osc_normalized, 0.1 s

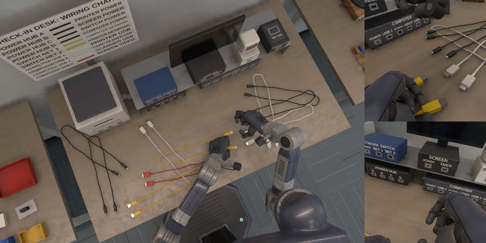R 382 -248 896, 4 47 -88, 100 -9 0, 14, tips 17 26 107, 17 67 108, 6 44 74, -10 40 67, -21 39 60. L 325 -204 764, -19 -43 -88, -91 41 0, 2, tips 17 -34 107, 18 -59 108, 6 -44 65, -9 -40 58, -21 -39 53. Base. Camera 302 36 1996, 17 -8 -98, -42 -91 0

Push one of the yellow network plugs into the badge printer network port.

[0.000, 0.000, 0.000, 0.000, 0.000, 0.000, 0.69, 0.000, 0.000, 0.000, 0.000, 0.000, 0.000, 0.000, 0.000, 0.000, 0.000, 0.000, 0.000, 0.000, 0.000, 0.000, 0.037, 0.075, 0.082, 0.000, -0.001, 0.067, 1.00, 0.000, 0.000, 0.000, 0.000, 0.000, 0.000, 0.000, 0.000, 0.000, 0.000, 0.000, 0.000, 0.000, 0.000, 0.000, 0.000, 0.000, 0.000]
